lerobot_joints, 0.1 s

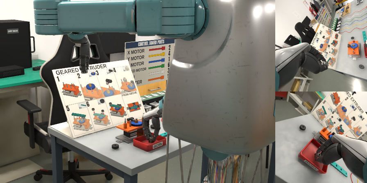R joints 25 26 -69 101 -5 -73 73, 382 -89 38, 0 0 -100, 100 -1 0, 8, tips 15 33 124, 22 56 126, 4 56 125. L joints 89 36 -90 88 82 -51 10, 547 106 317, 0 0 -100, -71 71 0, 8, tips 16 -31 125, 22 -56 126, 4 -53 125. Torso joints 483. Base. Camera -515 912 581, 67 -69 -26, -71 -70 2
{"right_j1.pos": 24.6, "right_j2.pos": 26.0, "right_j3.pos": -69.1, "right_j4.pos": 101.2, "right_j5.pos": -4.7, "right_j6.pos": -72.8, "right_j7.pos": 73.3, "right_grip.pos": 9, "right_thumb_x.pos": 15.0, "right_thumb_y.pos": 32.9, "right_thumb_z.pos": 124.4, "right_index_x.pos": 22.0, "right_index_y.pos": 56.4, "right_index_z.pos": 125.9, "right_middle_x.pos": 3.6, "right_middle_y.pos": 55.9, "right_middle_z.pos": 125.3, "left_j1.pos": 89.0, "left_j2.pos": 35.9, "left_j3.pos": -90.3, "left_j4.pos": 88.3, "left_j5.pos": 82.1, "left_j6.pos": -51.3, "left_j7.pos": 9.7, "left_grip.pos": 8, "left_thumb_x.pos": 15.6, "left_thumb_y.pos": -31.4, "left_thumb_z.pos": 124.6, "left_index_x.pos": 21.6, "left_index_y.pos": -55.9, "left_index_z.pos": 126.1, "left_middle_x.pos": 3.8, "left_middle_y.pos": -53.0, "left_middle_z.pos": 124.5, "t1.pos": 483.2, "forward.pos": 0.0, "left.pos": 0.0, "turn_left.pos": 0.0}

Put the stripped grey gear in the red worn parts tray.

{"right_j1.pos": 24.4, "right_j2.pos": 25.5, "right_j3.pos": -69.9, "right_j4.pos": 99.0, "right_j5.pos": -5.6, "right_j6.pos": -70.9, "right_j7.pos": 74.4, "right_grip.pos": 0, "right_thumb_x.pos": 16.0, "right_thumb_y.pos": 40.2, "right_thumb_z.pos": 122.5, "right_index_x.pos": 21.1, "right_index_y.pos": 49.0, "right_index_z.pos": 123.0, "right_middle_x.pos": 4.2, "right_middle_y.pos": 54.0, "right_middle_z.pos": 124.1, "left_j1.pos": 89.0, "left_j2.pos": 35.9, "left_j3.pos": -90.3, "left_j4.pos": 88.3, "left_j5.pos": 82.1, "left_j6.pos": -51.3, "left_j7.pos": 9.7, "left_grip.pos": 0, "left_thumb_x.pos": 17.7, "left_thumb_y.pos": -41.0, "left_thumb_z.pos": 121.9, "left_index_x.pos": 20.7, "left_index_y.pos": -47.9, "left_index_z.pos": 123.3, "left_middle_x.pos": 4.3, "left_middle_y.pos": -50.8, "left_middle_z.pos": 123.5, "t1.pos": 483.4, "forward.pos": 0.0, "left.pos": 0.0, "turn_left.pos": 0.0}
